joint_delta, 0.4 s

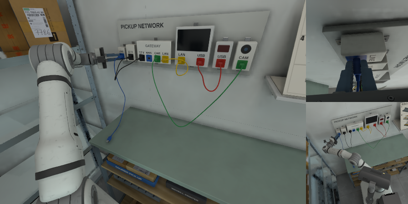R joints -53 40 66 -88 92 -164, 625 375 391, 77 -64 -2, 2 0 100, 12. Torso joints 469. Base. Camera 45 -264 549, 72 50 -49, 55 -83 -4

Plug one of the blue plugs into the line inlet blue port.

R502492514494489506488 B500500500
